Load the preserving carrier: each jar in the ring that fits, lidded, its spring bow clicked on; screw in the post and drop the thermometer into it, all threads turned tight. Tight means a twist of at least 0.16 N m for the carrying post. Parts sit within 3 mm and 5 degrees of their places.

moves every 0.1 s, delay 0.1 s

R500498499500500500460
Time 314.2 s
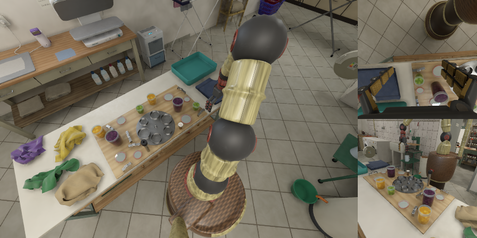C559 R561695398500600501419500441132e542549329

R497501503500501500460
R491505509500502500460
R485510518500504500500
R479515527501506500460
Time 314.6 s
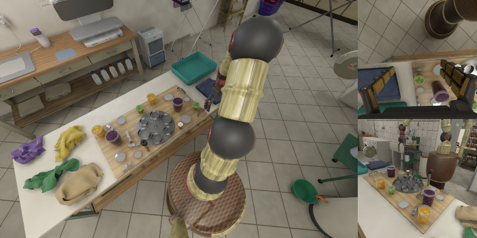C558 R559697401500600500418500443124e541551331

R476518531501507500462
R474519532501507500500
R474519532501507500500
R474519532501508500500
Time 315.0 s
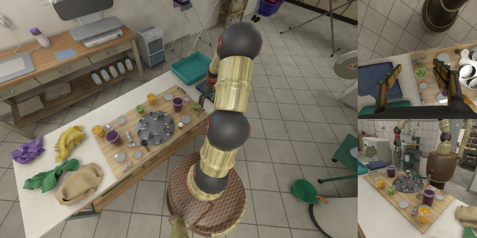C559 R548706415501600500412501452088e538559342

R475519532501507500500
R477519529501506501500
R482521522501505501500
R489525513501504500500
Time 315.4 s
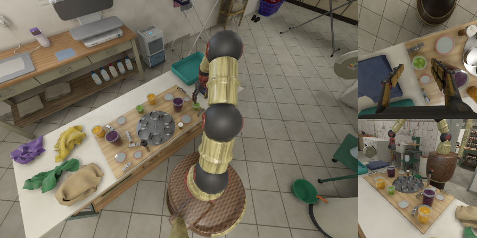C559 R538715428500600500408500461082e533569354

R495525505
R498523500
R500515499
hold
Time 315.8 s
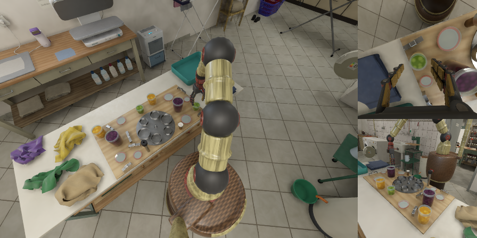C559 R536726431501600500407501464082e532578361

hold
hold
hold
hold
R499497498
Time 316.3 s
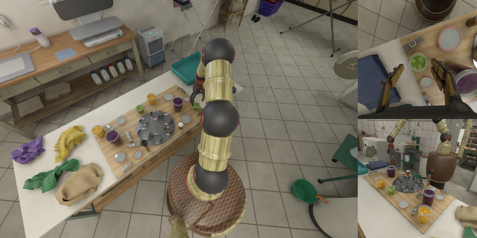C559 R536727431501600501407501464082e532579361

hold
R500497498
hold
hold
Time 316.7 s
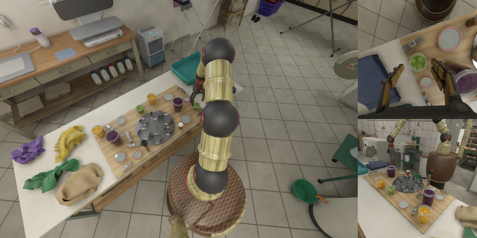C559 R536727431501600501407501464082e532579361

R499505498
R498513498
R498517498500500501500
R499515499
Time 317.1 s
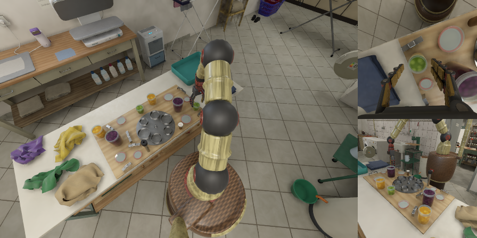C559 R536731431500600500407500464082e532581363

R500511498
R500507498501500500470
R500503499
R500501498
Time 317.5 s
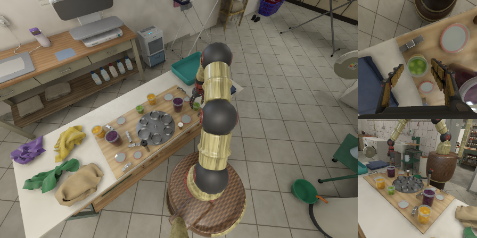C559 R536736431500600501407500464082e532584364

hold
hold
hold
hold
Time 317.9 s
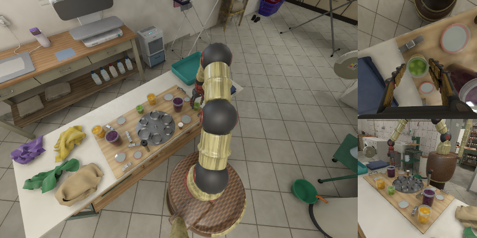C559 R536736431500600501407500464065e532585365

hold
hold
R496490495
R492481491
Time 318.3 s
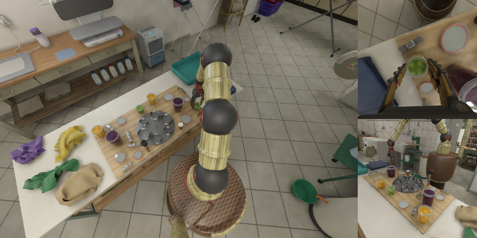C559 R535736430500600501407500464062e532585365

R483477483
R474479474
R467481468
R465481466499500500500
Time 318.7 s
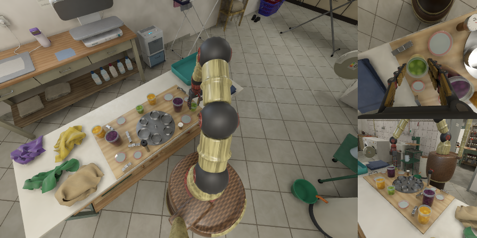C559 R527728422500600502407501464062e528577359

R464482465
R464482465
R464483465
R464484464
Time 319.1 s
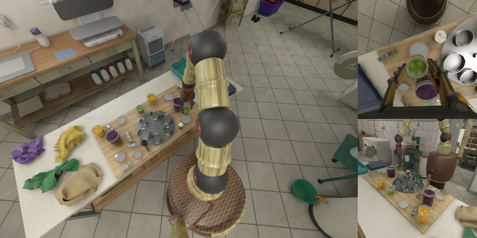C559 R511721408500600501407501464062e519567349

R464486464
R463491464
R463496464
R463500464
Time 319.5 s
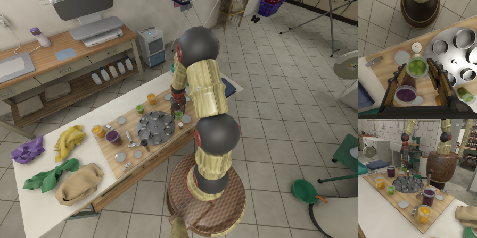C559 R495717393500600501407501464062e511560339

R465508466
R468515469
R476516475
R483513484
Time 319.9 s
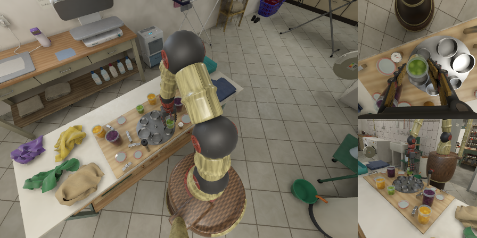C559 R481722379500600501407501464062e502560335

R492507491
hold
hold
R502498500
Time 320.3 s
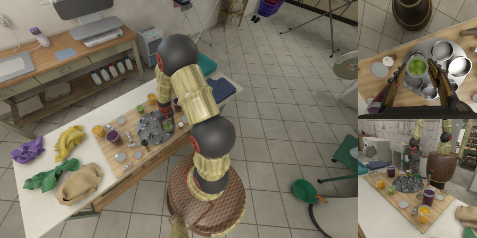C559 R477725376500600501407500464062e498562335

hold
hold
R501499500
R501499501
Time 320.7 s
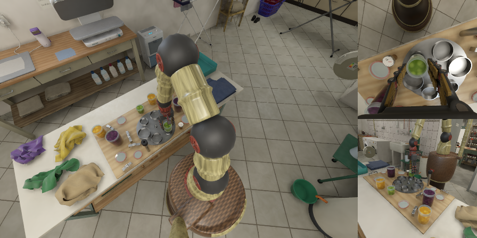C559 R478725376500600500407500464062e498562335

hold
hold
hold
R500503498
R499509498
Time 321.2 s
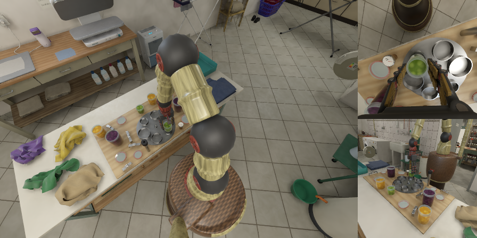C559 R478726376500600500407500464062e498562335

R499510499
R500507500
R501507499
R502508499
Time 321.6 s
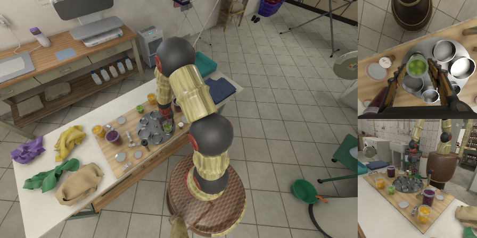C559 R477730376500600500407500464062e497565338

R501508499
R501507499
R501504499
R501501499
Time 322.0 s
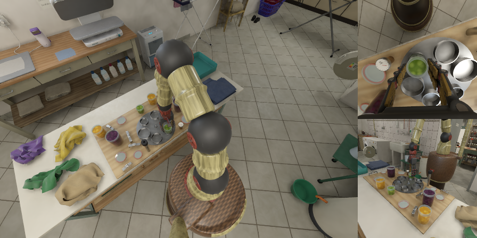C559 R477734376500600500407500464062e495568340

R500499500
hold
hold
hold
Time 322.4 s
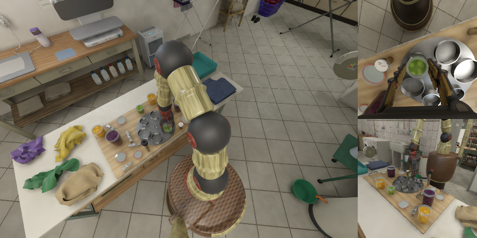C559 R477735376499600500407500464062e495569341

R501499499500500500512
hold
hold
hold
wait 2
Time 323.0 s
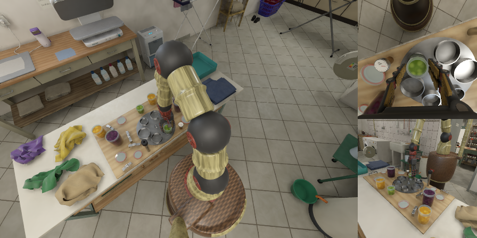C559 R477735376499600500407500464070e495569341

R501492500
R501481501
R503474507500500500536
R507475515
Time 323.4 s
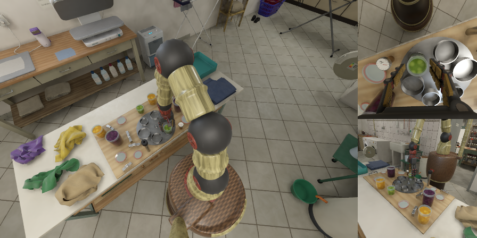C559 R477732376499600501407500464074e496566338

R511479527
R515482540
R518484548
R519483550
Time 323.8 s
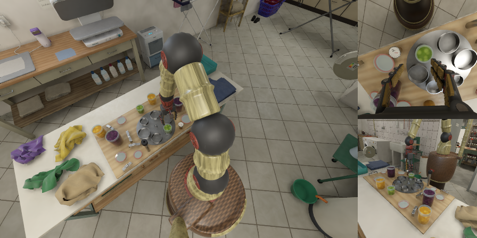C558 R481722388499600500407500464085e502563340

R519484549
R519486549
R519490549
R519495549
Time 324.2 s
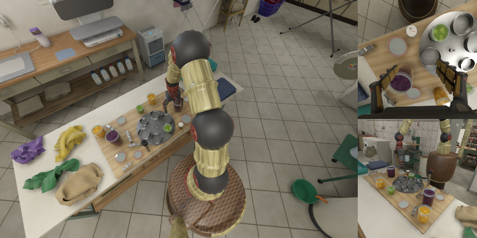C559 R490716410499600500407499464110e508565346

R516499543
R512502533
R508502520
R503499507
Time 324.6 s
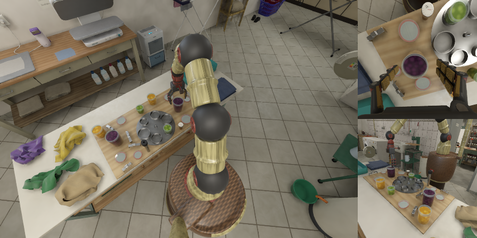C559 R497716428499600499407499464110e512573355

hold
hold
hold
hold
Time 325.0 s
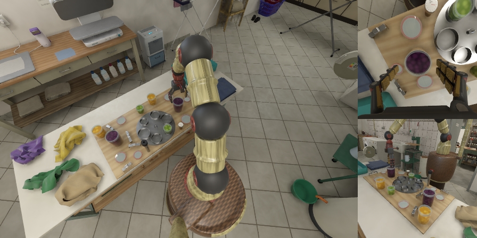C559 R498716431500600500407500464110e512574356

hold
R499498499
R499498498
hold
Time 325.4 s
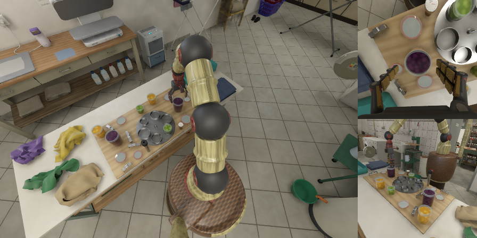C559 R497716431500600500407500464110e512574356

hold
hold
R499505498
R499511497
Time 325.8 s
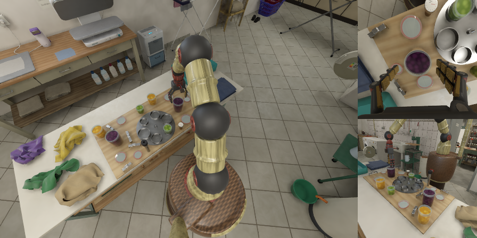C559 R497717431500600500407500464110e512574356

R499514497
R499513499
R500511498
R500507498501500500470
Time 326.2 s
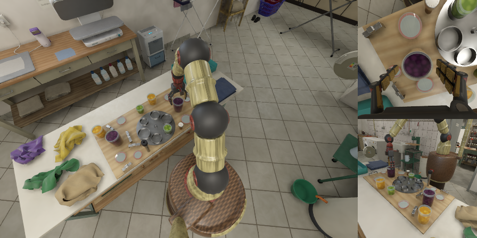C559 R497723430500600500407500464110e511577359

R500502498
R500500498
hold
hold
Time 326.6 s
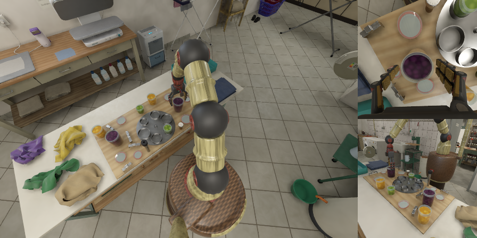C559 R497725430500600501407500464105e511579359

hold
hold
hold
hold
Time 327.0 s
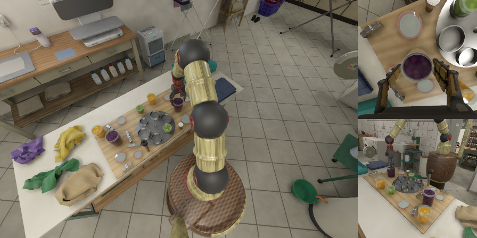C559 R497725430500600501407500464090e511579359

hold
hold
R500498498
R500498497
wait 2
R497489494
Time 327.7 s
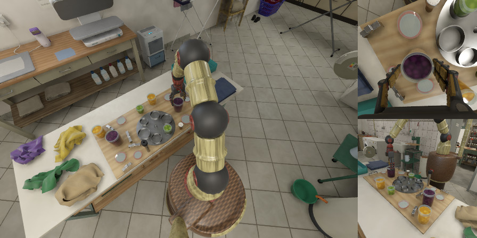C559 R497725430500600501407500464090e511579359

R493479490
R486470484
R479467474
R473475466
